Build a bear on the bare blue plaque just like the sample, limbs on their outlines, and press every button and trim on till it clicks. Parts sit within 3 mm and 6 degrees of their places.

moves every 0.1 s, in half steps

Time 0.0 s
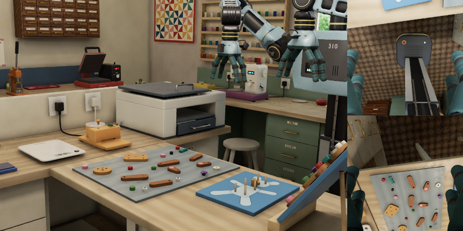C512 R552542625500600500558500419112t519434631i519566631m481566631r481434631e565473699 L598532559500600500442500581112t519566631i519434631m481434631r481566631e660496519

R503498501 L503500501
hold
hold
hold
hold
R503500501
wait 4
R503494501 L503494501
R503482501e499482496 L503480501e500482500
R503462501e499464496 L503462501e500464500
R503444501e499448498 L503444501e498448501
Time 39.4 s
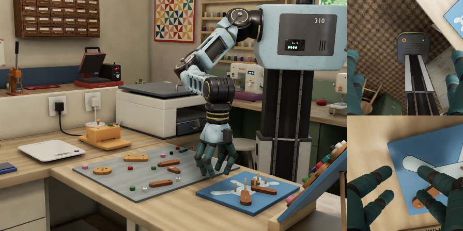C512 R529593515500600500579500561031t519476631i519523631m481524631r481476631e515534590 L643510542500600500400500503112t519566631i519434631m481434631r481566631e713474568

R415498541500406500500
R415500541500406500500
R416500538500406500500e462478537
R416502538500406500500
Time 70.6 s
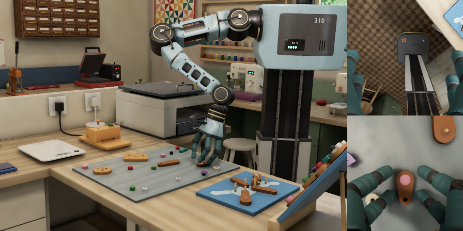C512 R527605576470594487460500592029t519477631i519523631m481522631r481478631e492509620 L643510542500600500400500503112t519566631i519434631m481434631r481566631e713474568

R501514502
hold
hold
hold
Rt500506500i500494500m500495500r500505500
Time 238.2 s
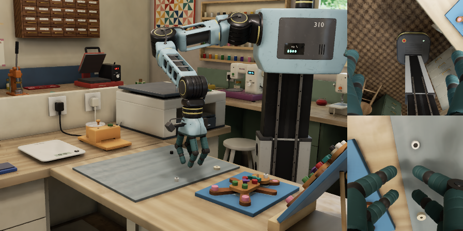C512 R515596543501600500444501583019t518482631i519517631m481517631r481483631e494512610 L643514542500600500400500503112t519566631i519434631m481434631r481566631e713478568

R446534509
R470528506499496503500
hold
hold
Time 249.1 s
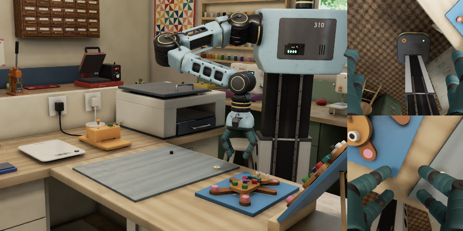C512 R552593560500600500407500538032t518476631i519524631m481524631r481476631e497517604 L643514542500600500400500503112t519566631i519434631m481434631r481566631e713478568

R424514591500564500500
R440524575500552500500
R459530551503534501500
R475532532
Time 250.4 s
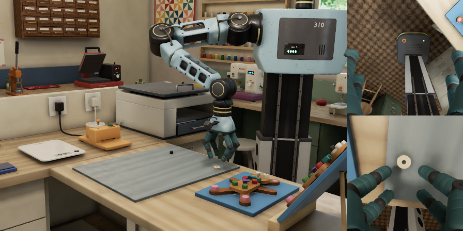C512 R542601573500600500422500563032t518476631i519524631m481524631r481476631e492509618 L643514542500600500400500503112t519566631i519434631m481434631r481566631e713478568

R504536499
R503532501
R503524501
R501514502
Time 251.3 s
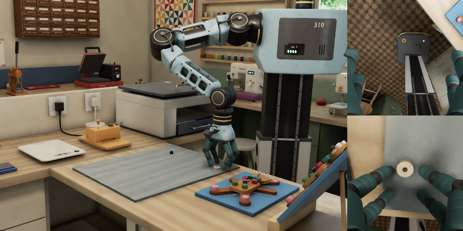C512 R542607573500600500423500564032t518476631i519524631m481524631r481476631e493513616 L643514542500600500400500503112t519566631i519434631m481434631r481566631e713478568

hold
Rt500506500m500495500r500505500
Rt500506500i500494500m500495500r500505500
Rt500506500i500494500m500495500r500505500
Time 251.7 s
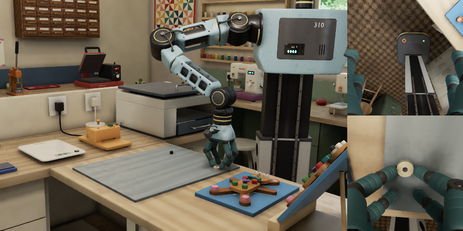C512 R542607573500600500423500564018t518484631i519517631m481518631r481482631e493513616 L643514542500600500400500503112t519566631i519434631m481434631r481566631e713478568

Rt500506500i500494500m500495500r500505500
Rt500501500i500499500m500495500r500505500
Rt500500499m500495500r500505500
Rm500495500r500505500
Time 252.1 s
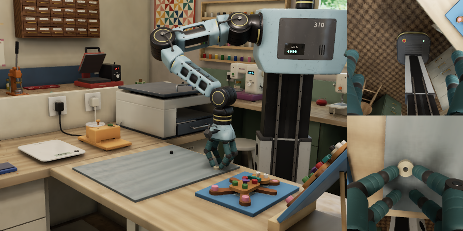C512 R542607573500600500423500564016t518485631i519517632m481512631r481488631e493513616 L643514542500600500400500503112t519566631i519434631m481434631r481566631e713478568

Rm500495500r500505500
Rm500495500r500505500
Rm500495500r500505500
Rt500502500i500495499m500497499r500503499
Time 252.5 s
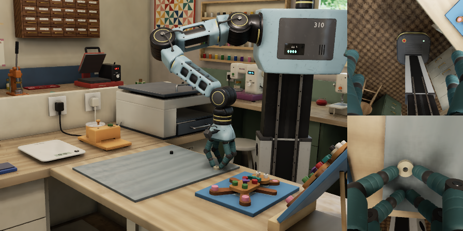C512 R542607573500600500423500564016t518485631i519516632m481507631r481493631e493513616 L643514542500600500400500503112t519566631i519434631m481434631r481566631e713478568

Rt500506498i500489496m500493496r500507496
hold
Rt500506498m500492497r500507497
Ri500494498m500492497r500508497
Rt500503499i500494498m500491496r500509496
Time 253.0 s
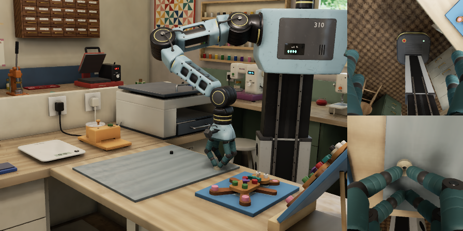C512 R542607573500600500423500564004t518490629i519509629m481506630r481494630e492513616 L643514542500600500400500503112t519566631i519434631m481434631r481566631e713478568

Rt500504498i500492497m500490495r500510495
Rt500505498i500491496m500489494r500512494
Rt500506498i500490496m500487494r500513494
R501490502i500489495m500486493r500514493
R501468502t500508497i500487494m500485492r500515492
R507438491
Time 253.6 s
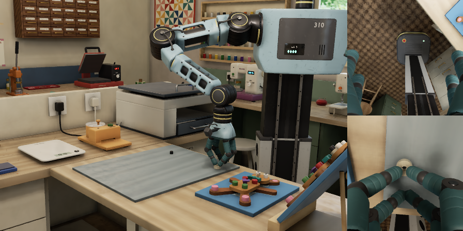C512 R542604573500600500423500564004t518489630i519509629m481505630r481494630e492512616 L643514542500600500400500503112t519566631i519434631m481434631r481566631e713478568

R521408476t500509496i500485493m500483491r500517491
R545404448500502500500
R572424415501506502500e526532418
R594454388500506500500
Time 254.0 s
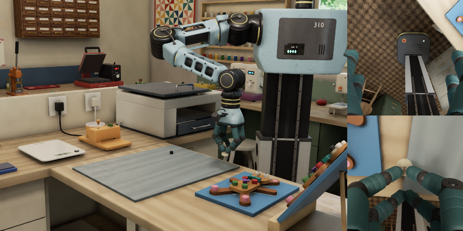C512 R549591564500600500424500565003t518489630i519509630m481505630r481494630e493511613 L643514543500600500400500503112t519566631i519434631m481434631r481566631e713478568

R604480374500508500500
R601496377
R593506392498506501500
R574514416498506501500
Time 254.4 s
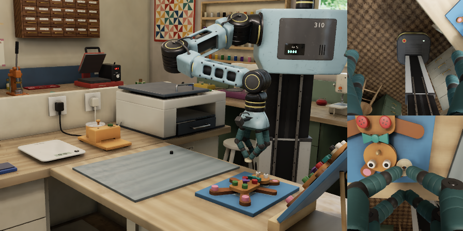C512 R564591544500600501426499567003t518489630i519509630m481505630r481494630e504521593 L643514542500600500400500503112t519566631i519434631m481434631r481566631e713478568

R553520441
R532520465
hold
R506508494
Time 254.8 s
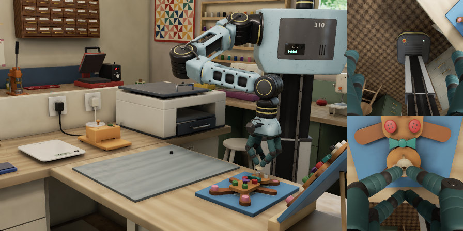C512 R569593538500600501427499569003t518489630i519509630m481505630r481494630e511525586 L643514542500600500400500503112t519566631i519434631m481434631r481566631e713478568

hold
hold
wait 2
R499500503
R498504501
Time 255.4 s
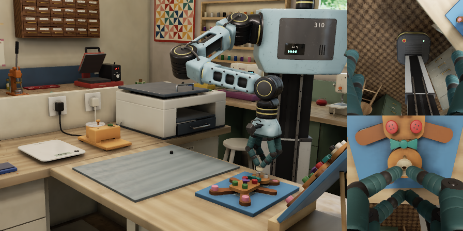C512 R569594537500600500427500569003t518489630i519509630m481505630r481494630e511525586 L643514542500600500400500503112t519566631i519434631m481434631r481566631e713478568

R496506499
R495508498
R495510498
R497510499
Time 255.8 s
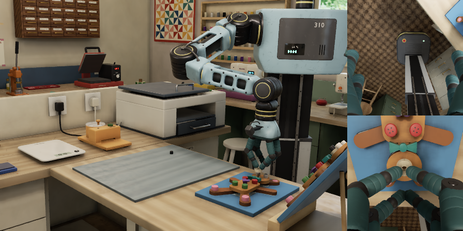C512 R568595537500600500427500569003t518489630i519509630m481505630r481494630e511526586 L643514542500600500400500503112t519566631i519434631m481434631r481566631e713478568

R500510500
R501512502
R501512502
R501514502
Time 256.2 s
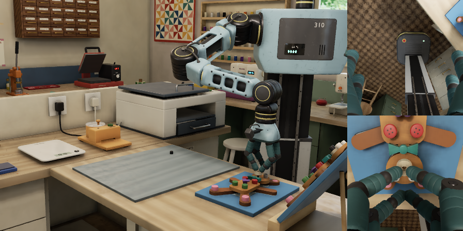C512 R568597537500600500427500569003t518489630i519509630m481505630r481494630e511526586 L643514542500600500400500503112t519566631i519434631m481434631r481566631e713478568

R499512503
R499514503
R499514503
R501514502
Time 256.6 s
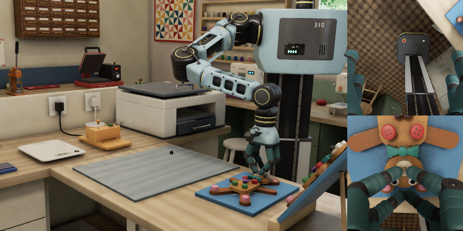C512 R568600537500600500427500569003t518489630i519509630m481505630r481494630e512527586 L643514542500600500400500503112t519566631i519434631m481434631r481566631e713478568

R501510502
hold
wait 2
R501502502t500505498i500491496m500491495r500509495
Rt500496500i500503500m500505499r500495499
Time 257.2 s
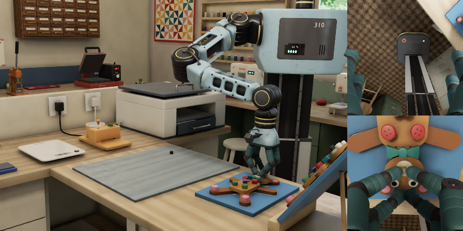C512 R568601537500600500427500569004t518489630i519509630m481505630r481494630e512528586 L643514542500600500400500503112t519566631i519434631m481434631r481566631e713478568

Rt500490502i500512502m500515501r500485501
Rt500488502i500514502m500515501r500485501
Rt500489502i500515502m500512501
Rt500496500i500507500
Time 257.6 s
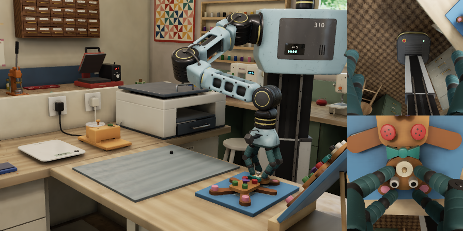C512 R568601537500600500427500569026t518478631i519520631m481519631r481481631e512528586 L643514542500600500400500503112t519566631i519434631m481434631r481566631e713478568

Ri500502500
R499496504t500501500i500499500
R498480507t500501500
R492464513i500499500
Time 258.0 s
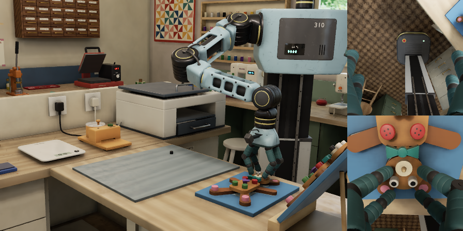C512 R568600537500600500427500569028t518478631i519522631m481521631r481479631e512528586 L643514542500600500400500503112t519566631i519434631m481434631r481566631e713478568

R469458539499498498500
R442464570
R417474600500498500500
R404484617500498500500
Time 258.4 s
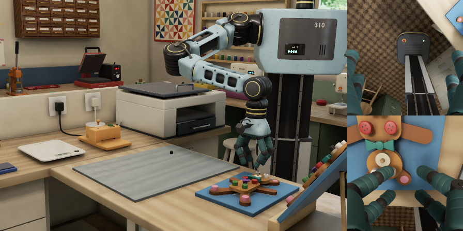C512 R561595545500600499427501568028t518478631i519522631m481521631r481479631e503523594 L643514542500600501400500503112t519566631i519434631m481434631r481566631e713478568

R396490626500496500500
R393496629
R393498629
R392498632503496501500
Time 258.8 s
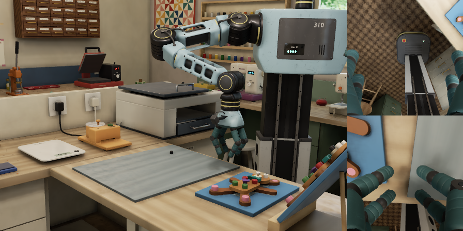C512 R544594565501600499426501567028t518478631i519522631m481521631r481479631e492510615 L643514542500600500400500503112t519566631i519434631m481434631r481566631e713478568

R394498631
R394498631503496501500
R394500631e514388612
R393502629500496500500
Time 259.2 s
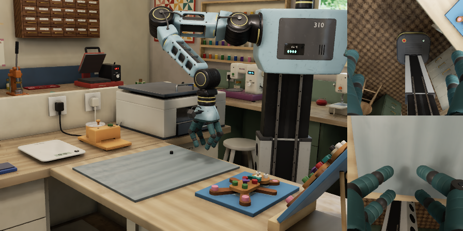C512 R528594586500600499424501565028t518478631i519522631m481521631r481479631e491492634 L643514542500600500400500503112t519566631i519434631m481434631r481566631e713478568

R396508626500496500500
R401512620
R412520606
R427528588501498502500
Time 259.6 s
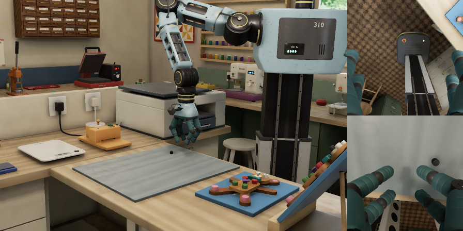C512 R512596605501600499423501564028t518478631i519522631m481521631r481479631e496478646 L643514542500600500400500503112t519566631i519434631m481434631r481566631e713478567

R449532565
R467532544
R483522525
hold
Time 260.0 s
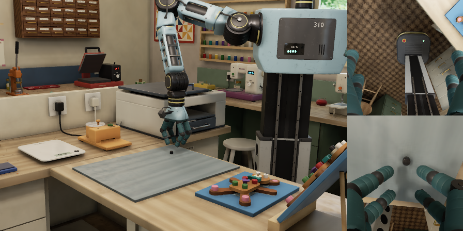C512 R505601613500600499423501563028t518478631i519522631m481521631r481479631e496477646 L643514542500600500400500503112t519566631i519434631m481434631r481566631e713478567

hold
hold
hold
hold
R502508499t500501500
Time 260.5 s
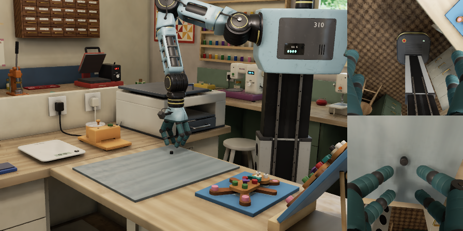C512 R504601614500600499423501563028t518478631i519522631m481521631r481479631e496477645 L643514542500600500400500503112t519566631i519434631m481434631r481566631e713478567

R501518497502500499500t500504499i500494499m500494499r500506499
R501526496t500503500i500497500m500498500r500502500
R501530497t500505499i500492498m500493498r500507498
R501526497t501500500i500499500m500500501r500501500
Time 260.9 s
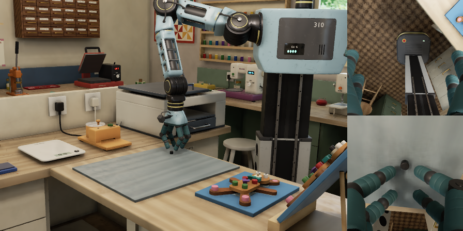C512 R504605613501600500423500563020t518482631i519518631m481518630r481482630e495480643 L643514542500600500400500503112t519566631i519434631m481434631r481566631e713478568

R502520499t500499500i500501500r500499500
R501512502m500503501r500497501
Rr500498501
Rm500501500
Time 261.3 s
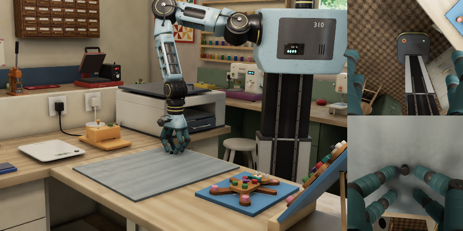C512 R504608613501600500423500563021t518481631i519519631m481519631r481481631e494483642 L643514542500600500400500503112t519566631i519434631m481434631r481566631e713478568

hold
hold
Rt500504500i500496500m500495500r500505500
hold
R503498501t500504500m500495500r500505500
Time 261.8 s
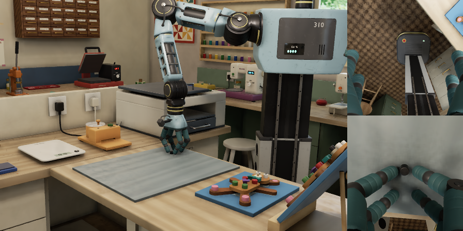C512 R504608613501600500423500563016t518484631i519516631m481516631r481485631e494483642 L643514542500600500400500503112t519566631i519434631m481434631r481566631e713478567

Rt500504500i500496500m500495500r500505500
Rt500504500i500496500m500495500r500505500
Rt500504500m500495500r500505500
Rt500504500i500496500m500495500r500505500
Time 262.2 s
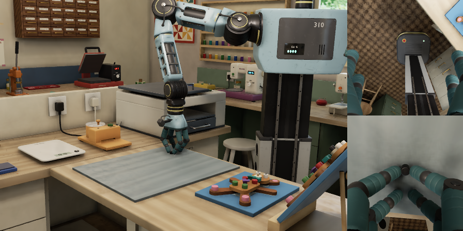C512 R504608613501600500423500563009t518488631i519513631m481510631r481490631e494483642 L643514542500600500400500503112t519566631i519434631m481434631r481566631e713478567

Rt500499500i500501500m500495500r500505500
Rm500495500r500505500
Rt500503499i500497499m500497499r500502499
Rt500507498i500491497m500494497r500506497
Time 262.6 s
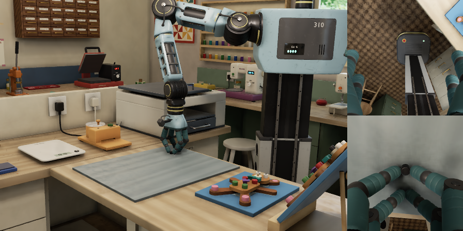C512 R504608613501600500423500563009t518488631i519513631m481507631r481493631e494483642 L643514542500600500400500503112t519566631i519434631m481434631r481566631e713478567

Rt500509497i500487495m500490494r500510494
hold
hold
R503478501
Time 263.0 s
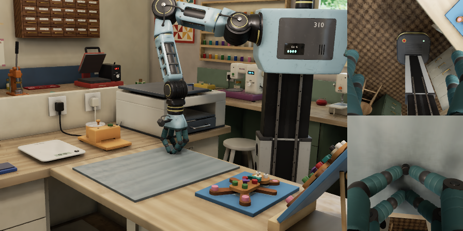C512 R504608613501600500423500563007t518489631i519512631m481506630r481494630e494483642 L643514542500600500400500503112t519566631i519434631m481434631r481566631e713478567

R506454498501500502500
R520426480
R540410458500502500500e523456530
R569418426500502500500
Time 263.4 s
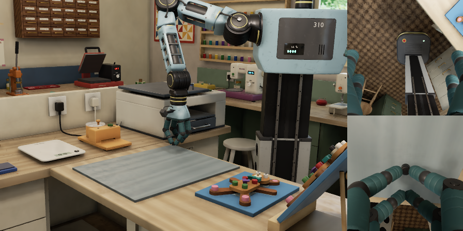C512 R508597609500600500423500564007t518489631i519512631m481506630r481494630e496477645 L643514542500600500400500503112t519566631i519434631m481434631r481566631e713478568

R591436404
R606460386500502500500
R611476376500504500500
R614488372
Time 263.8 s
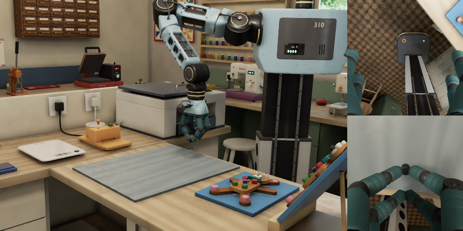C512 R523590591500600501424499565007t518489631i519512631m481506630r481494630e493483641 L643514542500600500400500503112t519566631i519434631m481434631r481566631e713478567

R616494372498504501500
R618496371498504501500
R618498371498504501500
R618500371497504499500
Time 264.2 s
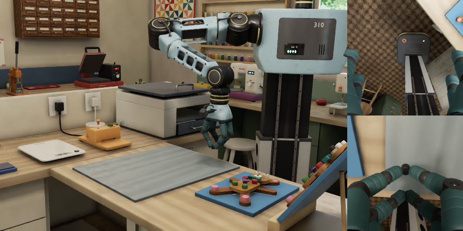C512 R541590570499600501425499566007t518489631i519512631m481506630r481494630e490504622 L643514542500600500400500503112t519566631i519434631m481434631r481566631e713478568

R618502373497504499500e555606355
R617504376497504499500
R615506381
R602510394498502501500
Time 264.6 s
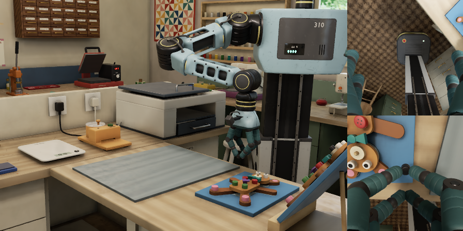C512 R558591549500600501427499568007t518489631i519512631m481506630r481494630e499520600 L643514542500600500400500503112t519566631i519434631m481434631r481566631e713478568

R587514410498502501500
R565516432
R545518454
R525514476
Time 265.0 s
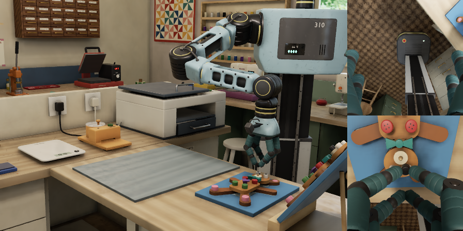C512 R568594538499600501427499569007t518489631i519512631m481506630r481494630e510526587 L643514542500600500400500503112t519566631i519434631m481434631r481566631e713478568

hold
hold
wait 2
R498500501
R497502499
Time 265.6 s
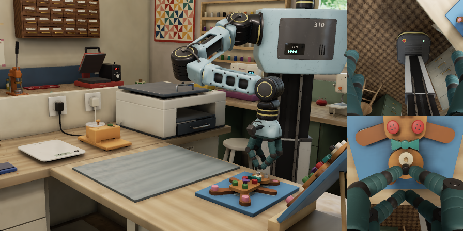C512 R569595537499600501427499568007t518489631i519512631m481506630r481494630e512527586 L643514542500600500400500503112t519566631i519434631m481434631r481566631e713478568

R495506498
R495508498499500498500
R493510498
R496510499
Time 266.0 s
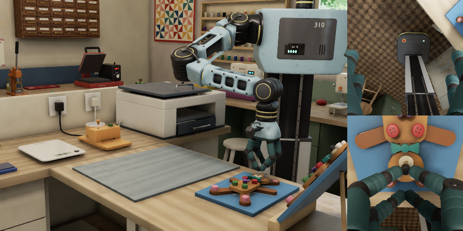C512 R568596536500600500427500569007t518489631i519512631m481506630r481494630e512527586 L643514542500600500400500503112t519566631i519434631m481434631r481566631e713478568

R496510501
R499510503
R501510502
R501510502
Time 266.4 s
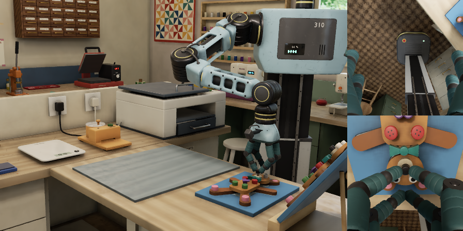C512 R568598536500600500427500568007t518489631i519512631m481506630r481494630e512528586 L643514542500600500400500503112t519566631i519434631m481434631r481566631e713478568

R501508502
R501508502
R501508502
hold
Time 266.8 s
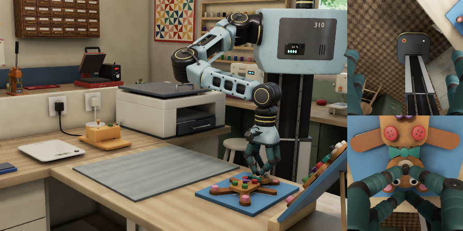C512 R568599536500600500427500569007t518489631i519512631m481506630r481494630e512528586 L643514542500600500400500503112t519566631i519434631m481434631r481566631e713478568

hold
hold
Rt500506498i500491497m500493497r500507497
Rt500502499i500497499m500498499r500502499
Rt500499500i500501500m500501500r500499500
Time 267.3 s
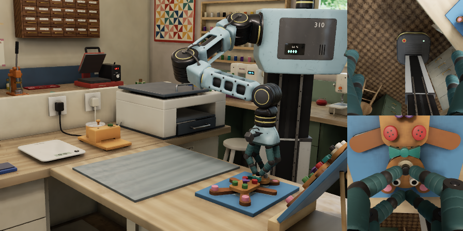C512 R568599536500600500427500568008t518489631i519513631m481507630r481494630e512528586 L643514542500600500400500503112t519566631i519434631m481434631r481566631e713478568

Rt500497500i500503500m500503500r500497500
Rt500495500i500505500m500505500r500495500
hold
Rt500498500i500502500m500506500r500494500
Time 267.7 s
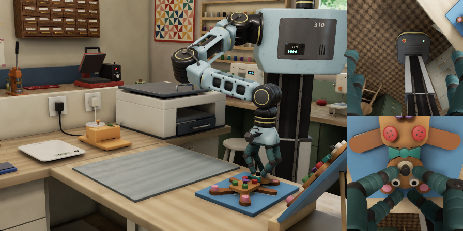C512 R568600536500600500427500569017t518484631i519517631m481511630r481489630e512528586 L643514542500600500400500503112t519566631i519434631m481434631r481566631e713478568

Rt500499500i500499500r500495500
Ri500499500m500504501r500495501
Rm500503501
hold
hold
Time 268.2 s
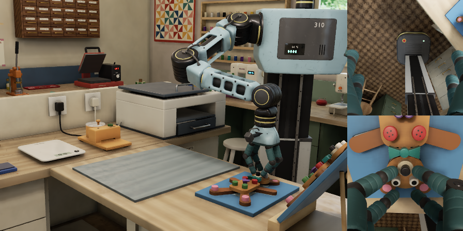C512 R568600536500600500427500569017t518484631i519516631m481516631r481484631e512528586 L643514542500600500400500503112t519566631i519434631m481434631r481566631e713478568

R501480502490500491500
R501462504483500481500
R505454502476500475500
R511460502474500473500
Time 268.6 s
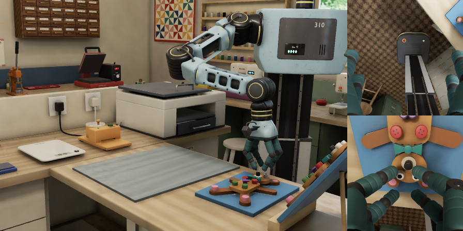C512 R569595536509599491428513568017t518484631i519516631m481516631r481484631e508526590 L643514542500600500400500503112t519566631i519434631m481434631r481566631e713478568

R511474500480500480500
hold
hold
hold
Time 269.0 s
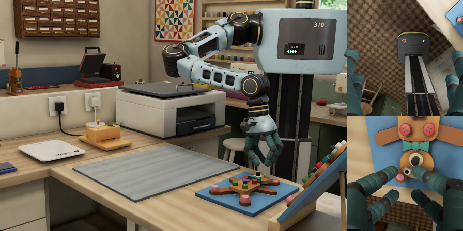C512 R570592536516597484429522567017t518484631i519516631m481516631r481484631e505525594 L643514542500600500400500503112t519566631i519434631m481434631r481566631e713478568

hold
hold
hold
Rt500503502i500498502m500499502r500501502
Rt500524500i500498506m500498506r500501506
